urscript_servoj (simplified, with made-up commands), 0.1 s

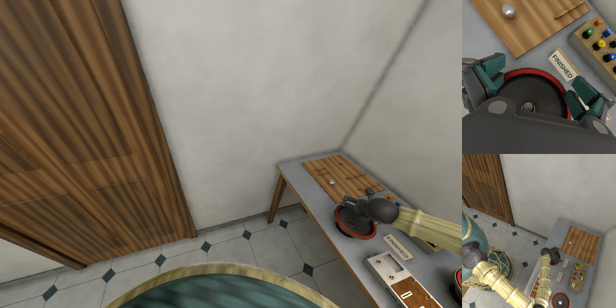R joints 103 78 51 124 35 61 91, 658 -479 99, 57 -25 -79, -40 -92 0, 112. Torso joints 719. Base. Camera 129 21 777, 74 18 -65, 24 -97 0
servoj([1.8053, 1.3576, 0.8828, 2.1635, 0.6102, 1.0571, 1.5826])
rq_move(0)
set_torso([0.719])
set_base([0.000, 0.000, 0.0000])

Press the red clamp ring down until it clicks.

servoj([1.7882, 1.3463, 0.8734, 2.1540, 0.5873, 1.0445, 1.6090])
set_torso([0.717])
set_base([0.000, 0.000, 0.0003])
